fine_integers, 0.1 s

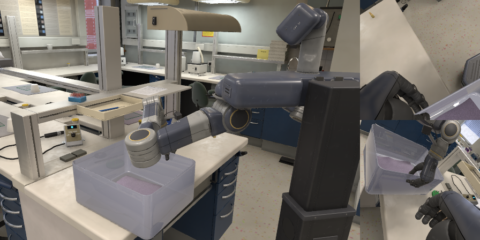R 382 140 255, -1 8 -100, -8 99 9, 40, tips 15 19 124, 21 75 126, 4 74 125, -13 75 122, -27 77 109. L 312 375 145, -34 9 -94, -69 66 31, 4, tips 15 -36 125, 21 -54 126, 4 -55 126, -13 -53 123, -28 -55 109. Camera -704 531 650, 93 -18 -31, -18 -98 3
38187,13988,25521,1336,-31313,-1335,4013,1471,1925,12440,2114,7453,12561,366,7423,12493,-1256,7489,12191,-2706,7686,10921,31210,37505,14503,11509,-26025,-3160,408,1490,-3570,12490,2109,-5443,12560,410,-5513,12561,-1318,-5277,12257,-2776,-5475,10928

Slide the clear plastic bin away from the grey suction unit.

38172,13993,25529,1338,-31314,-1337,4051,1465,1882,12471,2112,7536,12538,362,7427,12490,-1253,7493,12187,-2711,7688,10919,31544,38417,14428,11518,-26017,-3158,0,1591,-4815,11987,2059,-4843,12310,411,-5103,12359,-1217,-4880,12100,-2772,-5229,10926
